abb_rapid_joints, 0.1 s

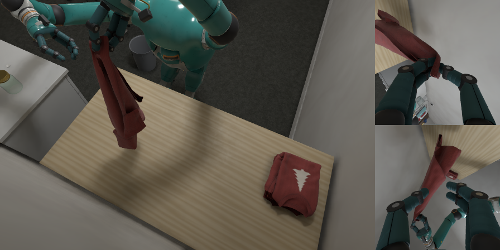R joints 101 75 -20 92 124 -76 -145, 540 -146 391, 23 87 -43, -87 -1 -49, 34, tips 0 -26 145, 12 25 147, -12 25 147. L joints 163 54 -66 62 -93 95 41, 586 100 577, 75 -22 -63, 64 -1 76, 0, tips 0 6 143, 12 -7 145, -12 -6 145. Torso joints 336. Base. Camera 847 457 950, -40 -19 -90, -44 90 1
T_ROB_R: MoveAbsJ [100.6,75.1,-19.8,92.4,123.7,-75.7,-145.5], vmax, fine, tool0;
T_ROB_R: g_MoveTo 33.9;
T_ROB_R: Set_thumb [0.0,-25.9,145.3];
T_ROB_R: Set_index [11.5,25.1,146.6];
T_ROB_R: Set_middle [-11.5,25.1,146.7];
T_ROB_L: MoveAbsJ [163.3,53.9,-65.6,62.2,-92.5,95.2,41.2], vmax, fine, tool0;
T_ROB_L: g_MoveTo 0.0;
T_ROB_L: Set_thumb [0.0,5.6,143.1];
T_ROB_L: Set_index [11.5,-7.3,145.4];
T_ROB_L: Set_middle [-11.5,-6.4,145.4];
Set_torso [336.0];
Set_base [0.0,0.0,0.0];

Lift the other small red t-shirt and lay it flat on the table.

T_ROB_R: g_MoveTo 34.0;
T_ROB_R: Set_thumb [0.0,-26.0,145.3];
T_ROB_R: Set_index [11.5,25.2,146.6];
T_ROB_R: Set_middle [-11.5,25.2,146.7];
T_ROB_L: MoveAbsJ [163.4,53.8,-65.7,62.2,-92.6,95.3,41.4], vmax, fine, tool0;
T_ROB_L: Set_thumb [0.0,-1.6,139.7];
T_ROB_L: Set_index [11.5,-0.7,143.1];
T_ROB_L: Set_middle [-11.5,0.0,142.9];
